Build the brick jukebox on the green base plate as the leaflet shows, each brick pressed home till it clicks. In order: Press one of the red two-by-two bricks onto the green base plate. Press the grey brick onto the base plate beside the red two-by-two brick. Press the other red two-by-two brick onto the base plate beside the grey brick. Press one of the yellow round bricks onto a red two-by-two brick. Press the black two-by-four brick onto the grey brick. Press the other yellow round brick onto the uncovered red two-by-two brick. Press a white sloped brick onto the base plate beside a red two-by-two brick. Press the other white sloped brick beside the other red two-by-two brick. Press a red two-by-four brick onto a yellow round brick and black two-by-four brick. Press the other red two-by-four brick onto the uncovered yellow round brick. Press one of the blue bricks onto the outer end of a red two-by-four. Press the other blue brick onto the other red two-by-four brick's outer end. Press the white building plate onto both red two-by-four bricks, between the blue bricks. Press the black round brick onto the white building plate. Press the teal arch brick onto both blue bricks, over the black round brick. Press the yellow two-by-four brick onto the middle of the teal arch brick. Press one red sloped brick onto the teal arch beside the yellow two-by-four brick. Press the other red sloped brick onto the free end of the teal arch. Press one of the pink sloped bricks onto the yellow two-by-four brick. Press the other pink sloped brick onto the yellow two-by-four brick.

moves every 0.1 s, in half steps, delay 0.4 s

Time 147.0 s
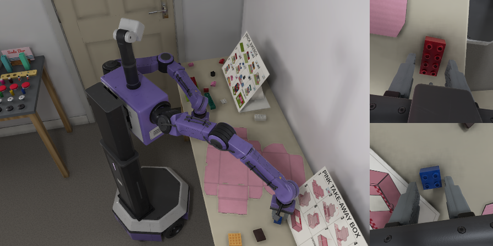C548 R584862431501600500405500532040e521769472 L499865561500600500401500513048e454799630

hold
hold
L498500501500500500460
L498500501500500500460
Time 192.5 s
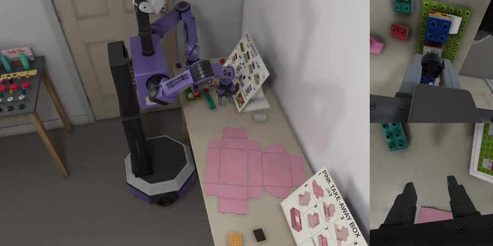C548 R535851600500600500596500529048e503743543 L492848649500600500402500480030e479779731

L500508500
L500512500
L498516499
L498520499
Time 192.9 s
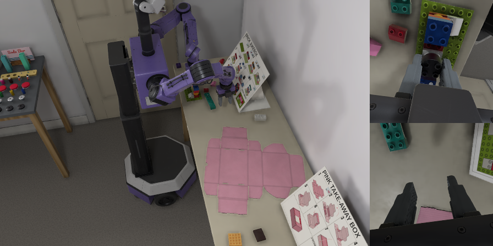C548 R535851600500600500596500529048e503743543 L492851649500600500402500480030e479780731

L500522500e503520500
hold
hold
hold
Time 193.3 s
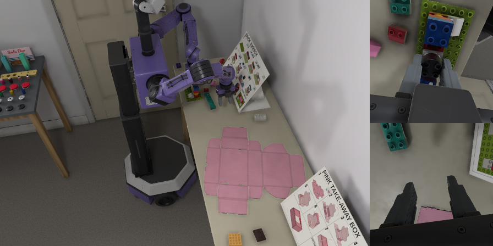C548 R535851600500600500596500529048e503743543 L492852649501600500402501480030e479781731

hold
L498510499
L498502499
L498500499
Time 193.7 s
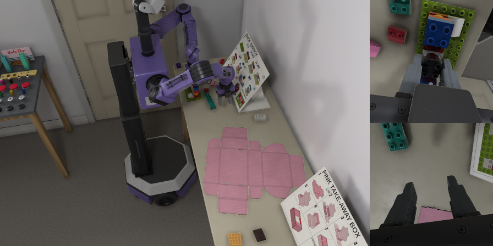C548 R535851600500600500596500529048e503744543 L492852649501600500402501480030e479782731

L498500499500500500518
hold
hold
hold
L500496500
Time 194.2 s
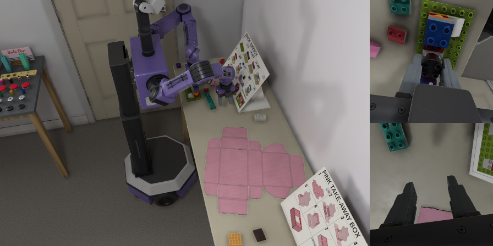C548 R535851600500600500596500529048e503744543 L492852649501600500402501480030e479781731

L500484500
R499500502 L502464501
R493504509 L502432501e486462504
R482510519 L505404507500496500500e478448506
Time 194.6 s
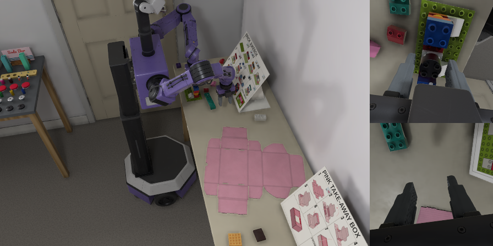C548 R535851600500600500596500529048e503744543 L492852649500600500402501480048e479781731

R466520540 L521394524500484500500e462446519
R450528557 L541400548499468502500e449452529
R438534573 L564426573499452502500e443470537
R431538581 L581452591499440502500e445486538
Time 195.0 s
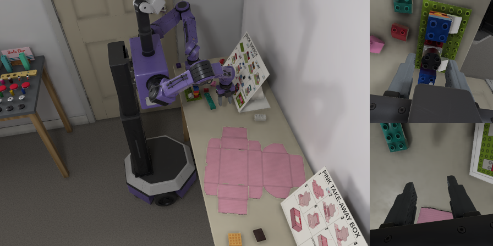C548 R534851601500600500596500529048e503744544 L492843649501600500402501480048e477776731

R430540582 L589472600500434500500e452500536
R434538578 L592480603500432500500e459502529
R445530561 L592482603503432500500e467500522
R461520543 L592482606503432500500e476498514
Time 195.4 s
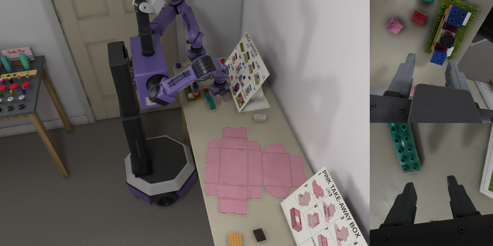C548 R525856612500600500596500529048e506744554 L501829659500600500409500458048e469770737

R477512523 L594482604503432500500e485498509
L594482604501430498500e493496502
R498502503 L594482604501430498500e502496497
L594482604501430498500e508496493
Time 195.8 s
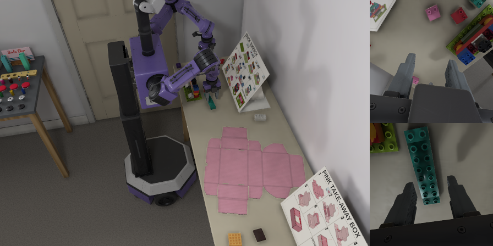C548 R516862623500600500596500529048e508745566 L516825676500600500432500427048e463770741

L594482604501430498500e518494486
L595482605501432498500e526492480
L595482605501432498500e535494474
L592486603503432500500
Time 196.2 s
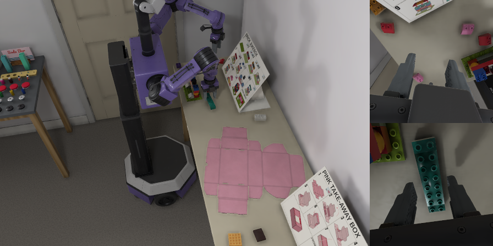C548 R515862624500600500596500529048e508746568 L531822693500600500465499406048e462769741

L586510595503436500500
L575542582503444500500
L552584556501462498500
L529614531501480498500e524550499
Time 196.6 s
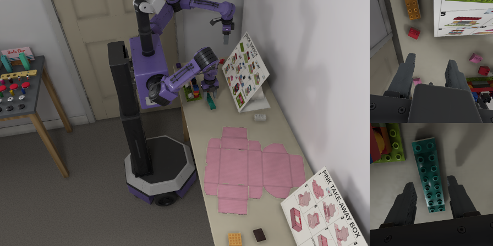C548 R515862624500600500596500529048e508746568 L547819711500600499503499400048e467768737

L513634513501492498500e515558507
L504640501e511562509
L501640498
L500632497
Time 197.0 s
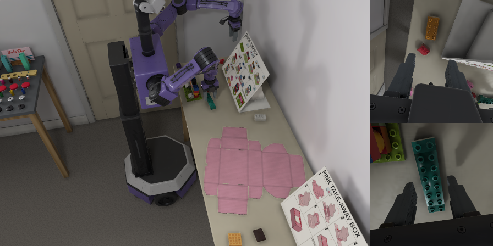C548 R515862624500600500596500529048e508746568 L557829722499600500529500404048e474772734

L498608499
L498578499
L498544499
hold
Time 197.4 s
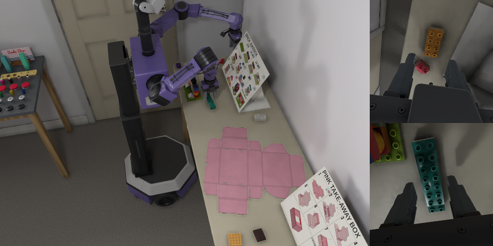C548 R515862624500600500596500529048e508745568 L557852722499600500530500405048e476782734

hold
hold
hold
hold
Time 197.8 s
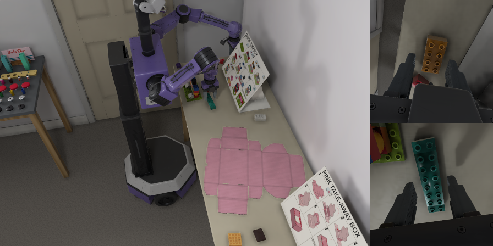C548 R515862624500600500596500529048e508745568 L557862722500600500530500404048e477786734

hold
R500510500500502500500
R500522500
R500532500
R499534502
R500526500
R500516500
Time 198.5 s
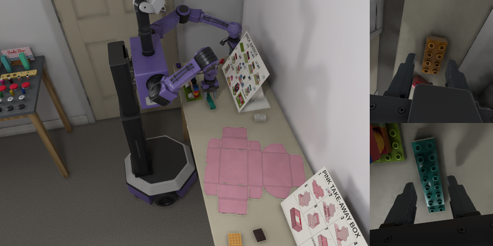C548 R515863624500600500596500529048e508746568 L557862722500600500530500404048e477786734

R500508500
hold
hold
R500500500500500500460
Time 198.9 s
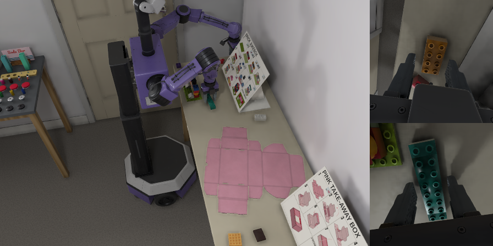C548 R515868624500600500596500528048e510749571 L557862722500600500530500404048e477786734

R500500500500500500460
R500500500500500500460
R500500500500500500490
R500496500500500500490
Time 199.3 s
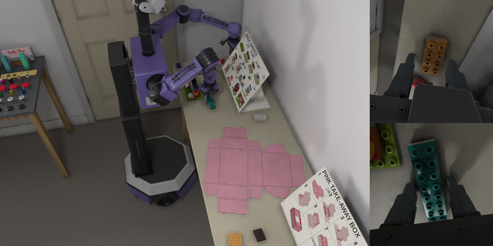C548 R515869624500600500596500528048e510749571 L557862722500600500530500404048e477786734

R498482499500500500490
R498460499
R499424502e473462463
R496394505e461450452
R481376521500502500500
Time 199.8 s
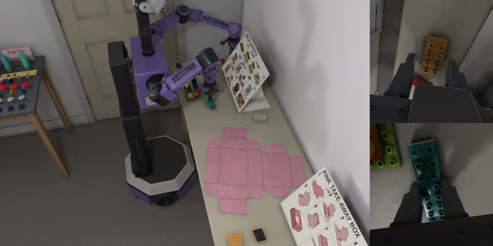C548 R515869624500600500596500528031e510749571 L557862722500600500530500404048e477786734

R462380539499504502500
R438408566499508502500 L500500500
R419442587499510502500e468476557
R408476601500510500500e473488586
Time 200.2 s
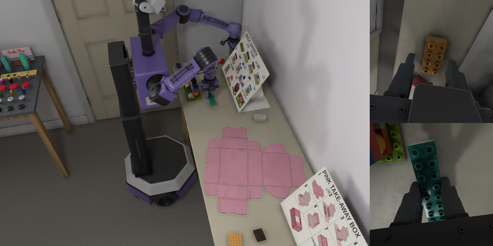C548 R514856625500600500596499528031e504741564 L557862722500600500530500404048e477786734

R405496601500510500500e473498596
R423512582502508501500e481508582
R446518556502506501500
R471516531
